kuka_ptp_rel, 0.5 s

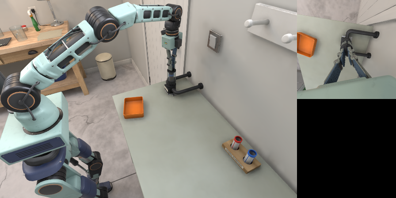R joints -6 61 21 44 -19 78 -92, 685 161 181, 0 0 -100, 92 38 0, 11. Torso joints 441. Base. Camera 304 -581 697, 21 71 -67, 93 -36 -8

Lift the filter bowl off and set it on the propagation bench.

PTP_REL {A1 -0.49, A2 -1.72, A3 1.20, A4 -6.07, A5 -0.28, A6 7.64, A7 -7.13}
GRIP(0.0)
